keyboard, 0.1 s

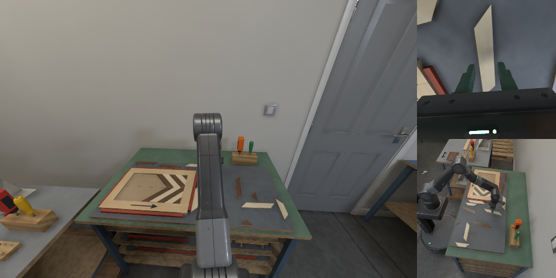R 42 655 740, 0 100 0, 98 0 -20, 39. Base. Camera 1517, 0 47 88, 100 0 0

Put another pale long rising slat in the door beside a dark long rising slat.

> f8
